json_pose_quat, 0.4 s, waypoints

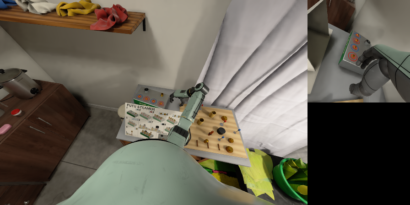R 622 -219 950, 1 0 -100, 63 78 1, 61, tips 19 18 149, 31 98 150, 8 99 150, -13 48 80. Base. Camera 104 28 1668, 60 -6 -80, -7 -100 2
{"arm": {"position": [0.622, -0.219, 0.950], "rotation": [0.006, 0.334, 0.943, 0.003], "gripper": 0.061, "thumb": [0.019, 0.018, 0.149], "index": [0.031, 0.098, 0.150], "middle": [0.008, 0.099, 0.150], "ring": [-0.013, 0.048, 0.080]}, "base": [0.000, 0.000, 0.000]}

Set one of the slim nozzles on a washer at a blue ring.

{"arm": {"position": [0.578, -0.289, 0.943], "rotation": [0.003, 0.468, 0.884, 0.003], "gripper": 0.050, "thumb": [0.019, 0.021, 0.149], "index": [0.031, 0.090, 0.150], "middle": [0.008, 0.090, 0.150]}, "base": [0.000, 0.000, -0.001]}
